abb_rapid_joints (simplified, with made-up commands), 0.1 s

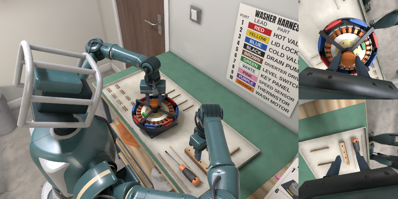R joints 128 53 -116 112 -67 86 -37, 407 -233 157, 0 1 -100, -100 -1 0, 46. L joints 111 35 -98 105 -73 89 -60, 425 116 141, 0 0 -100, -78 63 0, 42. Torso joints 334. Base. Camera 19 -561 878, 36 65 -67, 83 -55 -7
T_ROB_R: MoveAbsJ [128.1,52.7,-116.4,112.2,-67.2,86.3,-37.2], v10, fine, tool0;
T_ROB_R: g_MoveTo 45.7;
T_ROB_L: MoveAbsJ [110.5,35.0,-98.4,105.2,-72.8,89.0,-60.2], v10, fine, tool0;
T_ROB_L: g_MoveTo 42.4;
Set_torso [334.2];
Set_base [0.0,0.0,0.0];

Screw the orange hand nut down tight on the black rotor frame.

T_ROB_R: MoveAbsJ [128.0,52.7,-116.4,112.2,-67.2,86.4,-37.2], v10, fine, tool0;
T_ROB_L: MoveAbsJ [107.7,35.5,-95.2,105.1,-74.3,91.6,-88.9], v150, fine, tool0;
T_ROB_L: g_MoveTo 32.9;
Set_base [0.1,-0.1,0.0];
